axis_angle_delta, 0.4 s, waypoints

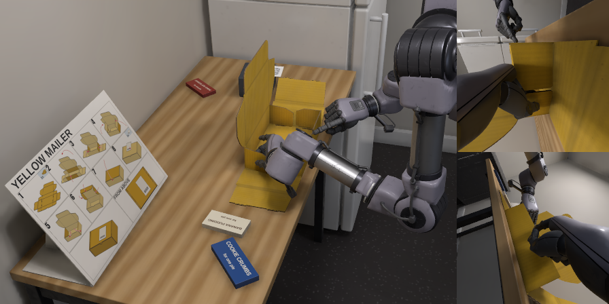R 393 -76 890, 70 35 -63, 11 81 57, 0, tips 33 78 95, 26 110 122, 5 40 64, -11 37 59, -27 36 55. L 473 141 890, 81 -10 -57, 4 99 -12, 0, tips 13 -36 124, 21 -48 125, 5 -50 124, -11 -50 122, -36 -84 111. Base. Camera -237 1206 1809, 50 -65 -57, -82 -57 -7

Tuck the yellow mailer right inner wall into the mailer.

right position: 0.1 -3.2 1.2; rotation: -0.67 0.57 0.47 0.9; thumb: 0.1 0.1 0.0; index: 0.0 -0.1 0.0; middle: 0.0 0.0 0.1; ring: 0.0 0.0 0.0; little: 0.0 -0.1 0.1
left position: 0.1 0.0 -0.4; rotation: 0.43 -0.89 -0.13 3.6; thumb: 0.6 -1.9 -0.7; index: -0.1 1.1 -0.5; middle: 0.0 0.4 -0.2; ring: 0.0 0.2 -0.1; little: -0.1 -0.3 -0.1
base: 0.0 0.0 0.0
